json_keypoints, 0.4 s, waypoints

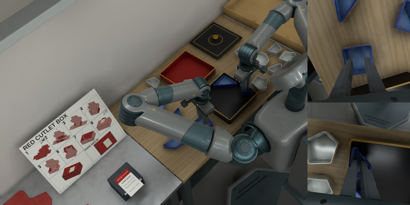R 405 -108 932, 0 0 -100, -14 99 0, 9. L 398 168 928, 0 0 -100, 100 -3 0, 26. Base. Camera -387 722 2419, 55 -23 -80, -56 -81 -15
{"right": {"points": [404.6, -107.4, 1052.1, 406.6, -122.0, 932.1, 402.6, -93.7, 932.0]}, "left": {"points": [398.1, 167.4, 1048.2, 421.0, 166.9, 928.2, 374.7, 168.4, 928.3]}, "base": [0.0, 0.0, 0.000]}

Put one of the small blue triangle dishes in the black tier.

{"right": {"points": [404.4, -110.2, 1028.5, 406.7, -126.5, 908.6, 402.2, -94.7, 908.5]}, "left": {"points": [397.5, 167.6, 1022.1, 420.6, 167.2, 902.1, 374.3, 168.6, 902.1]}}
